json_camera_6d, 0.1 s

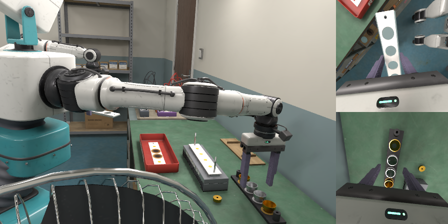R 292 231 825, -5 96 26, -98 0 -18, 82. L -351 -4 1186, -5 96 26, -45 21 -87, 55. Base. Camera 483, 5 -96 -26
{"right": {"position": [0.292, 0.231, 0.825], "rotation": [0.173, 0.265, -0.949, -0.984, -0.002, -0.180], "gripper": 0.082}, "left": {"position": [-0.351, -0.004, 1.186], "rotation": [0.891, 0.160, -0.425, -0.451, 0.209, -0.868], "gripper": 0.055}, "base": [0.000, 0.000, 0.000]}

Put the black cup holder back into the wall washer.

{"right": {"position": [0.292, 0.238, 0.828], "rotation": [0.172, 0.265, -0.949, -0.984, -0.002, -0.179], "gripper": 0.082}, "left": {"position": [-0.351, -0.005, 1.186], "rotation": [0.891, 0.160, -0.425, -0.451, 0.209, -0.867], "gripper": 0.049}, "base": [0.000, 0.000, 0.000]}
